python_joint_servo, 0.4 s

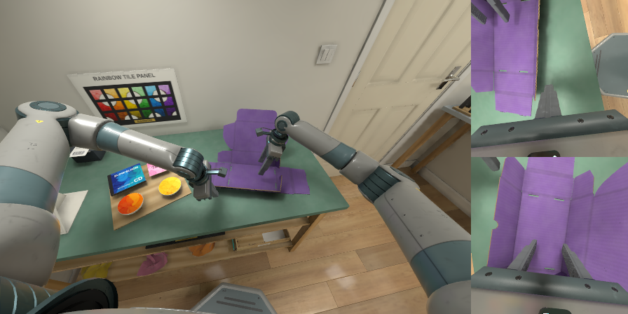R joints 64 19 -67 82 72 -87 -37, 664 -30 52, -1 25 -97, 100 4 0, 67. L joints 87 43 -113 131 56 -65 20, 487 151 49, 23 -16 -96, -95 -24 -19, 0. Torso joints 724. Base. Head 9 46. Camera 136 13 650, 69 10 -72, 15 -99 0
right.servo_j([1.111, 0.340, -1.166, 1.433, 1.251, -1.519, -0.642])
right.gripper.move(0.067)
left.servo_j([1.518, 0.752, -1.976, 2.293, 0.976, -1.132, 0.348])
left.gripper.move(0.000)
torso.move(0.724)
base.move(0.000, 0.000, 0.000)
head.move(0.150, 0.800)

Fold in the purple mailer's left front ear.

right.servo_j([1.074, 0.321, -1.203, 1.390, 1.220, -1.453, -0.659])
left.servo_j([1.508, 0.782, -2.031, 2.220, 0.972, -1.014, 0.080])
torso.move(0.726)
head.move(0.148, 0.800)
